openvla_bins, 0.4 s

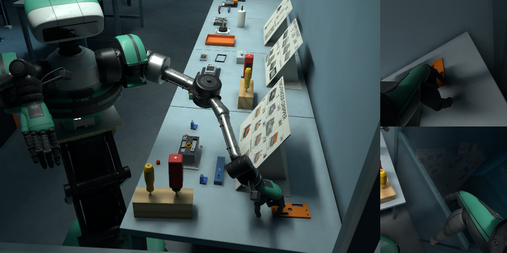R -378 63 958, -1 83 56, 45 50 -74, 96, tips 15 -12 123, 21 106 124, 4 106 125, -13 107 122, -28 104 102. L 254 280 1139, 2 84 54, -99 9 -11, 30, tips 15 -15 124, 15 -78 125, 6 -43 74, -10 -40 66, -22 -39 59. Base. Camera 883, 0 -83 -55

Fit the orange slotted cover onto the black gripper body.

128 128 128 128 128 128 255 128 128 128 128 128 128 128 128 128 128 128 128 128 128 128 94 135 117 130 125 125 76 128 128 128 128 128 128 128 128 128 128 128 128 128 128 128 128 128 128
